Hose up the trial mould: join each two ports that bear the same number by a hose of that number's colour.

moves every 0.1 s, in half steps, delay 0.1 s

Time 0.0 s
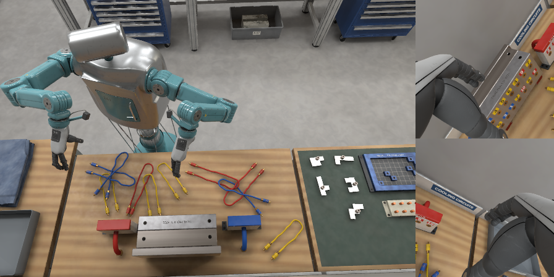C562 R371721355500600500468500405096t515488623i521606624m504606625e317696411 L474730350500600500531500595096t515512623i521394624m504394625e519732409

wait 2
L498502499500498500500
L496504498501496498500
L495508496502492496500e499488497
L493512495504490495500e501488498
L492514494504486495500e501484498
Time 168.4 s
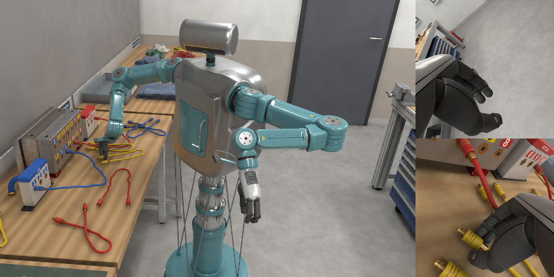C527 R380723634490599496448498586020t515528624i521564625m504564625e402636672 L536668462499600500470500595028t515475624i521432625m504432625e601617502

Rt500503500i500495500m500495500
Rt500503500m500495500
Rt500499500i500500499m500495500
Rm500495500
Rt500501500i500498500m500501500
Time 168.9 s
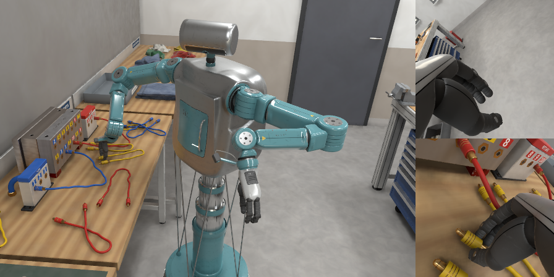C527 R380723634490599496448498586015t515529624i521560625m504558625e402636673 L536668462499600500470500595028t515475624i521432625m504432625e601617502

Rt501516496i499489497m500497498
Rt503531488i499480492m500492495
R500502500t505540480i498473487m501487494
Rm501488494
R500504500
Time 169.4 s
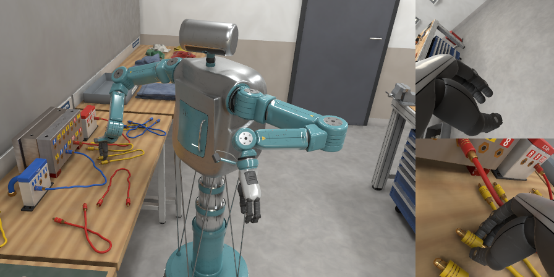C527 R380724634490599496448498586010t515533624i522558625m504557624e402636672 L536668462499600500470500595028t515475624i521432625m504432625e601617502

R500506500m500487494
Rt505539480i497473487
R500508500
hold
hold
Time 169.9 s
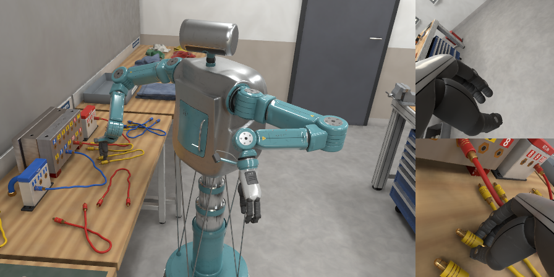C527 R380724634490599496448498586010t515533624i521558625m504557624e402636672 L536668462499600500470500595028t515475624i521432625m504432625e601617502

R499484502
R500460500
R498440499i498472486m501486494
R500430500
R501416498
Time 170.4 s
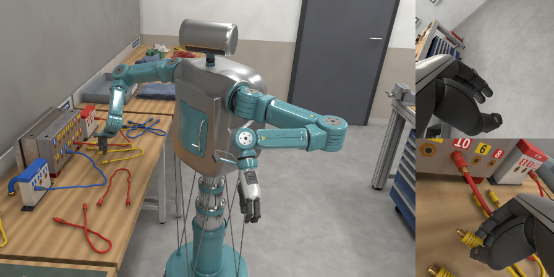C527 R380713634490599496448498586010t515533624i521558626m504557625e402631677 L536668462499600500470500595028t515475624i521432625m504432625e601617502

R504404495497496501500
R506396489492490504500e511456536
R509394486489484507500e514456537
R514388479487480508500e518460538
R514382473484476509500
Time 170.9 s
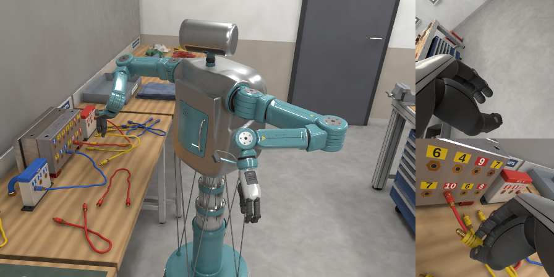C527 R382685630487598487439502580010t515532624i522558625m504557625e406621686 L536668462499600500470500595028t515475624i521432625m504432625e601617502

R503378467481474510500
R494378464480474510500
R488378462480474508500
R491380461479474505500
R503384455479472505500
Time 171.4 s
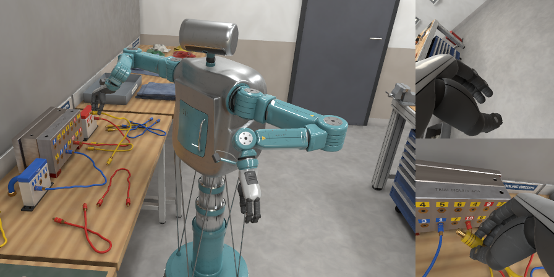C527 R380653620484593466422509562010t515532624i522558625m504557625e410613692 L536668462499600500470500595028t515475624i521432625m504432625e601617501

R521392446479472505500
R540408429482472502500e479472469
R552426412483472500500e466468447
R563452399488472498500e455468423
R572474394491474497500t506540479i497472486m501485492e452472407
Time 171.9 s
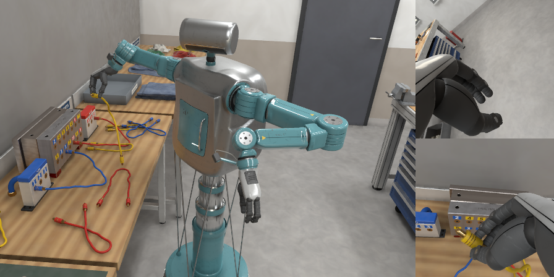C527 R392630599493586449409515538010t514532624i522558625m504557625e403606682 L536668462499600500470500595028t515475624i521432625m504432625e601617501

R577488396495476496500e456470395
R580496401495478496500e465474390
R574500399495478496500e474476387
R565506400495480496500
R547526415497482497500
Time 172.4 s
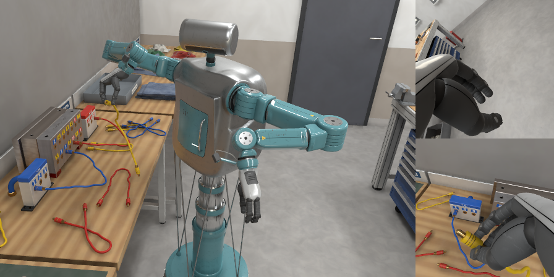C527 R412629572506584446404519518010t514532624i522557626m501557625e395599653 L536668462499600500470500595028t515475624i521432625m504432625e601617501

R533550437499486497500
R511570474
R494582504501500498500
R478582526503510499500e498540525
R470576538504520499500
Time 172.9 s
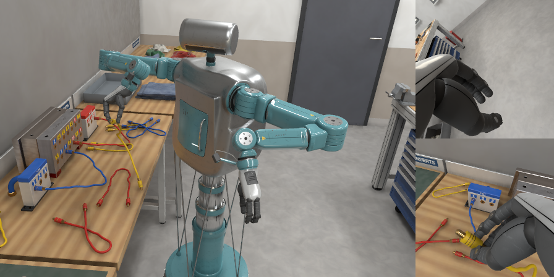C527 R414647566509584446403520515010t514532624i522557626m501557625e393609647 L536668462499600500470500595028t515475624i521432625m504432625e601617501

R462570554509532499500
R455566567514540496500
R451564574517546495500
R449562573517548495500
R447560571517548493500e504516531
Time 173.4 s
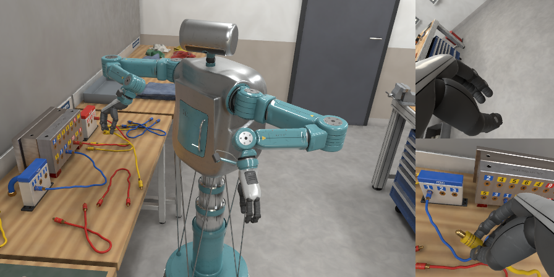C527 R401665583494589455416520550010t514532624i522557626m501557625e394617656 L536668462499600500470500595028t515475624i521432625m504432625e601617502

R446560570515548493500
R445558572514548490500
R447560572512546489500
R447560572512546489500
R446560570510548489500
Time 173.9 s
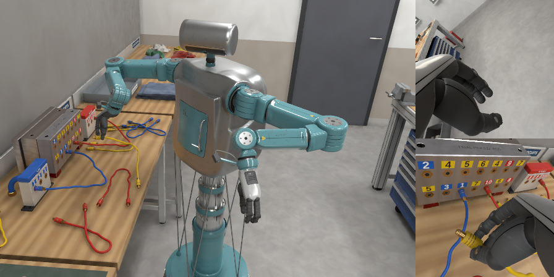C527 R387681603487595471447518583010t514532624i522557626m501557625e396622665 L536668462499600500470500595028t515475624i521432625m504432625e601617502

R446558570509548486500
R446558570507546486500e509508522
R448556564507544487500e507506517
R453552555504540489500e504510506
R457550542503534491500
